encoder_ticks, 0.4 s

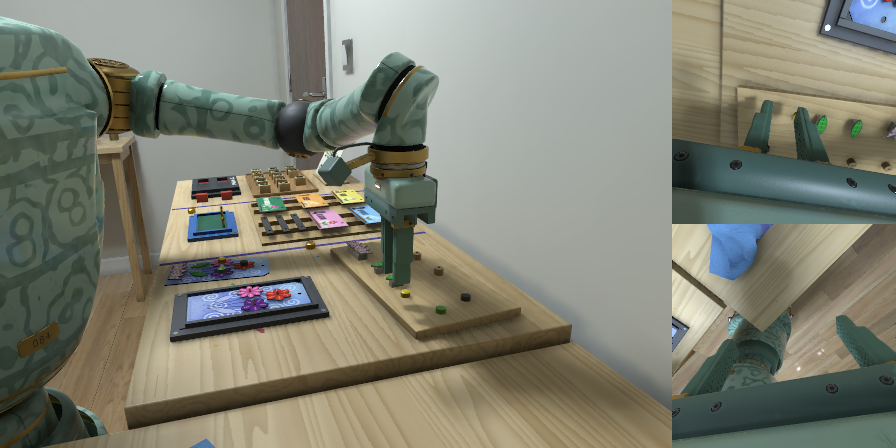R joints 162 59 -121 128 158 -109 96, 385 -255 1025, 0 0 -100, 0 -100 0, 110. L joints 90 25 -67 81 122 -132 -48, 597 146 866, -1 -1 -100, -54 84 0, 25. Torso joints 198. Base. Camera 702 -398 1103, -30 90 -31, 95 30 -3
3891,2719,669,3509,3846,808,3144,110,3075,2330,1290,2966,3438,552,1500,25,198,0,0,2048

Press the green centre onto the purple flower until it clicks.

3891,2719,669,3509,3846,808,3144,110,3073,2239,1337,2758,3326,584,1344,25,198,0,0,2048
